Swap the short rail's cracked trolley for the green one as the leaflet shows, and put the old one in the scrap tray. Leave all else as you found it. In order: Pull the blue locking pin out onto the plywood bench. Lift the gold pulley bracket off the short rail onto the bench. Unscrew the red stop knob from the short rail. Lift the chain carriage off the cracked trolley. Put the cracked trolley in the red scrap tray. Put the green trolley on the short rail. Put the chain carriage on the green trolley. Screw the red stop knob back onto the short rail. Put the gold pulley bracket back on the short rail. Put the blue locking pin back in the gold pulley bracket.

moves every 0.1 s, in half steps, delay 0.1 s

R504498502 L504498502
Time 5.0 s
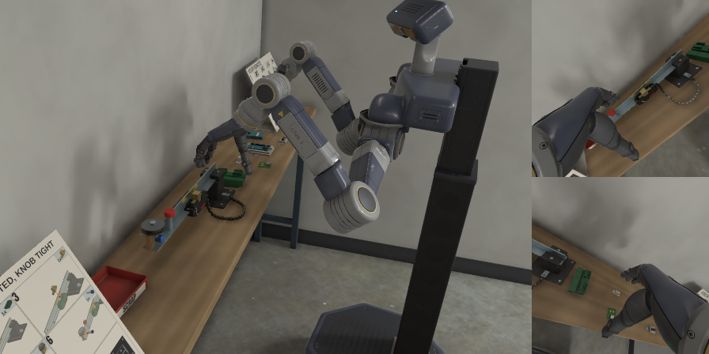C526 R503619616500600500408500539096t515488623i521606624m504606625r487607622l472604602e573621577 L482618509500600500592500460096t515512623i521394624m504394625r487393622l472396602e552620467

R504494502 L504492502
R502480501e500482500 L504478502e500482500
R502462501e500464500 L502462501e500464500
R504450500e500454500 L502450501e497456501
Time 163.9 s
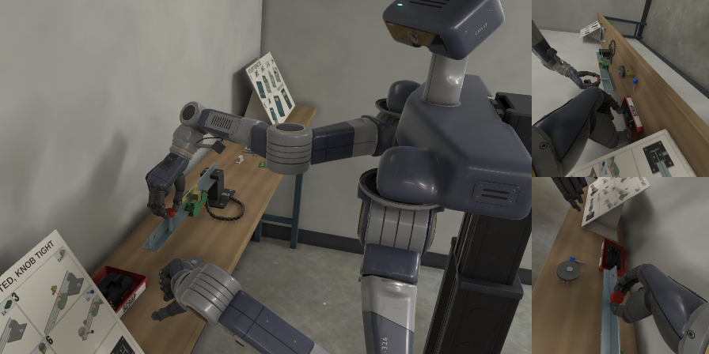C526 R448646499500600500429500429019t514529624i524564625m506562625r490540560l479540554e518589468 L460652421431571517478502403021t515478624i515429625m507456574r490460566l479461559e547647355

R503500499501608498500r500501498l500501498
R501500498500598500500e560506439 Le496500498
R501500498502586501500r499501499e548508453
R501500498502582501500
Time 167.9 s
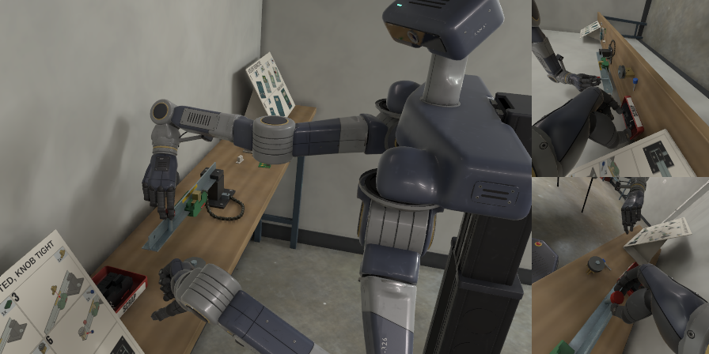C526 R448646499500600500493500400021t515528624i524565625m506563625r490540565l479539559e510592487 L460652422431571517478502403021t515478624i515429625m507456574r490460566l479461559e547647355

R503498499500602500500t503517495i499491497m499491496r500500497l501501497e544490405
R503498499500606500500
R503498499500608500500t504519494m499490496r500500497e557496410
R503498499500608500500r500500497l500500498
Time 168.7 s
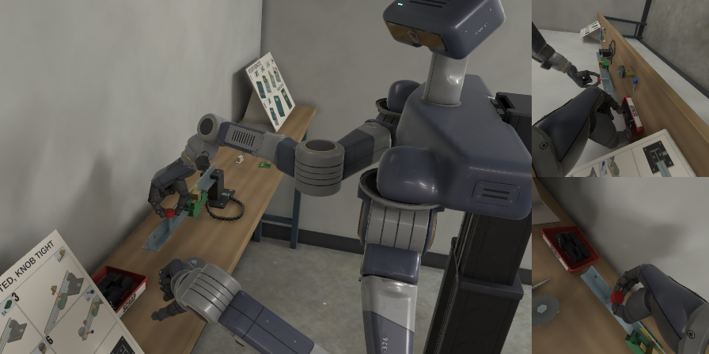C526 R448646499500600500400500504018t513529624i524563625m506562625r491540558l479540553e533593450 L460652421431571517478502403021t515478624i515429625m507456574r490460566l479461559e547646355

R500498500500550500500t507518495r499501499l500501499e520514484
R500498500502530501500
R501496498502510501500
R501498498t510519494r500501499l500501499
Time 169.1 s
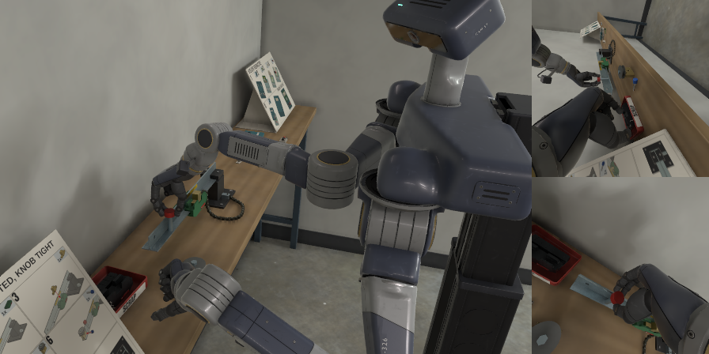C526 R448646499499600500405499532018t511529623i524563625m506562625r490541557l479541552e536595448 L460652421431571517478502403021t515478624i515429625m507456574r490460566l479461559e547647355

hold
Rt507513497i499494498m500494498 Lt500503500i500497500
Rt502504499i500498499m500498499
Rt500499500i500501500m500501500r500499501l500499501 Lt500503500
Rt500498500i500502500m500502500
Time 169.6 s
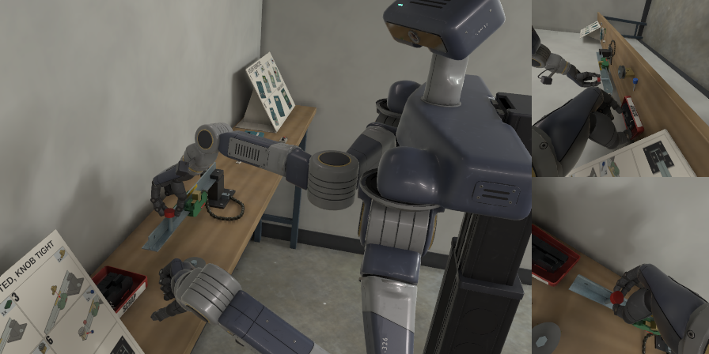C526 R448646499499600500405499533019t511528624i524563625m506562625r490542556l478542551e537595448 L460652421431571517478502403024t515480624i515426625m507456574r490460566l479461559e547647355

Rt500497500i500503500m500504500
Rt501496500i500505500m500505500
Rt503495500i500505500m500508500r500499502l500500502
Rt504497500m500506500r500499506l501499505
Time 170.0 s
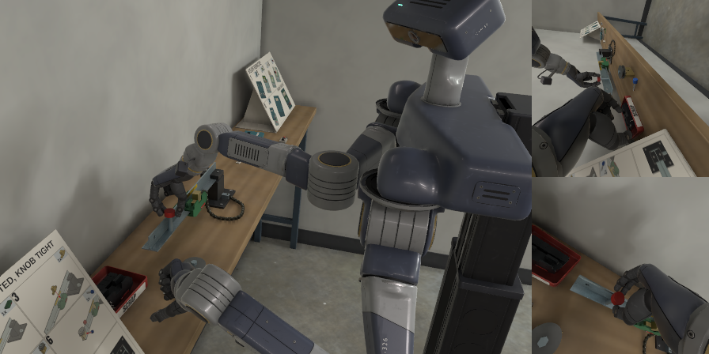C526 R448646498500600500405499532028t511524624i524568625m506567625r490541557l478541552e537595448 L460652421431571517478502403025t515481624i515426625m507456574r490460566l479461559e547647355

Ri500502500m500503500r500500505
Rt502500501r500500503l500500502
Rr500500502l500500502
Rr500500502
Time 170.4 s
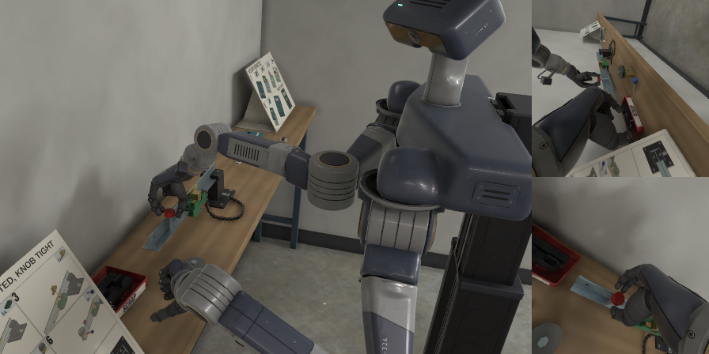C526 R448646498500600500405499532034t514522624i524570625m506571625r490540562l478540556e537595448 L460652421431571517478502403025t515481624i515426625m507456574r490460566l479461559e547647355

Rm501500500r500500502 L503498511499498502500
Rr500500502l500500502 L508490549499492506500
R504492502r500500502 L513482591500486509500
R503470504 L516478610500484513500
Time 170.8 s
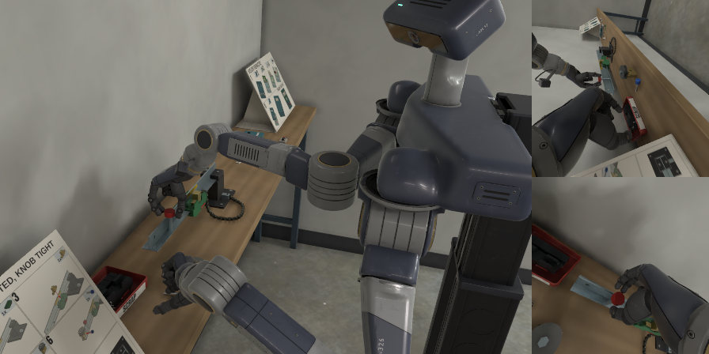C526 R448646498500600501405499532034t514522625i524570625m507571625r490540565l478540559e537595448 L460651428429569514482501402025t515481624i515426625m507456574r490460566l479461559e546648356

R505450507t501496500i500505500m500505500l501499501 L516476610500482513500
R516446520498496499500t501487500i500514500m500513500e494462508 L515476608500482513500
R527452539499490497500t500482500i500519500m500518500e491458509 L515478608500484513500
R539462559500486500500e485462515 L514478610501484514500
